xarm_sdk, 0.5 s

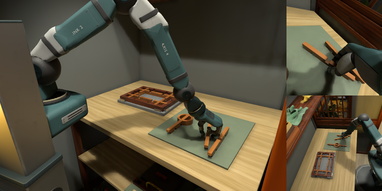R 340 -513 26, 26 9 -96, 8 -99 -7, 11, tips 15 28 124, 16 64 125, 6 44 74. Base. Camera -347 -526 452, 86 37 -36, 38 -92 -3
arm.set_servo_cartesian([340.4, -512.9, 26.1, -176.0, -15.3, 3.7])
arm.set_gripper_position(97)
arm.move_thumb(15.4, 28.0, 124.2)
arm.move_index(15.7, 64.3, 125.2)
arm.move_middle(6.2, 43.8, 73.9)
base.move(0.0, 0.0, 0.0)

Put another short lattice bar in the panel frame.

arm.set_servo_cartesian([340.4, -513.0, 26.3, -176.0, -15.2, 3.7])
arm.set_gripper_position(1)
arm.move_thumb(15.0, 35.3, 124.1)
arm.move_index(16.2, 55.2, 125.5)
arm.move_middle(5.8, 43.2, 73.2)
base.move(0.1, 0.0, 0.0)
